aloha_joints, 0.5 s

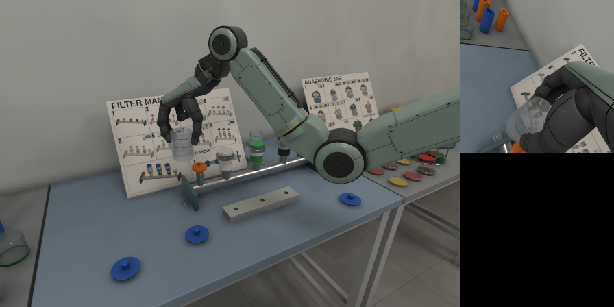R joints -12 49 88 1 -99 -1, 778 174 209, 1 0 -100, 97 25 1, 51, tips 20 20 149, 30 90 150, 7 89 150, -14 52 67. Torso joints 543. Camera 293 628 473, 53 -73 -43, -81 -58 0
[-0.210, 0.848, 1.531, 0.026, -1.722, -0.026, 0.44, 0.020, 0.020, 0.149, 0.030, 0.090, 0.150, 0.007, 0.089, 0.150, -0.014, 0.052, 0.067, 0.543]

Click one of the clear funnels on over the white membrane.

[-0.049, 0.798, 1.743, 0.134, -1.907, -0.124, 0.31, 0.022, 0.047, 0.144, 0.030, 0.077, 0.147, 0.007, 0.076, 0.146, -0.014, 0.052, 0.067, 0.543]
